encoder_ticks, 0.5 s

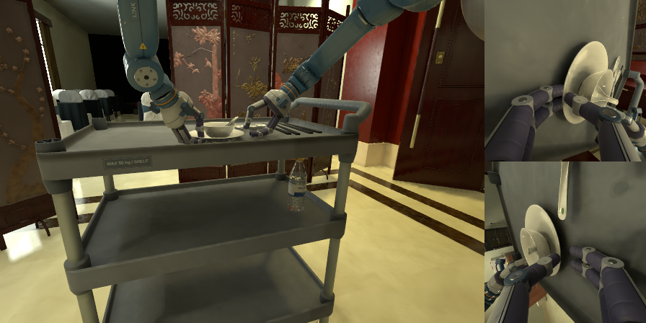R joints 97 -20 44 65 -49 73, 677 138 921, 9 73 -68, -8 -67 -73, 14, tips 0 -16 145, 12 15 146, -12 15 146. L joints 118 34 88 65 -33 43, 635 307 913, 48 -52 -71, 47 -52 71, 0, tips 0 7 142, 12 -7 145, -12 -7 144. Torso joints 786. Camera -29 398 1040, 91 -30 -29, -31 -95 1
3157,1825,2544,2789,1494,2875,14,0,-16,145,12,15,146,-12,15,146,3395,2432,3047,2783,1676,2532,0,0,7,142,12,-7,145,-12,-7,144,786

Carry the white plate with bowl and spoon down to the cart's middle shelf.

3129,1829,2502,2761,1485,2900,2,0,-7,142,12,9,144,-12,9,144,3435,2384,3197,3172,1754,2267,0,0,-19,126,12,14,133,-12,14,133,786
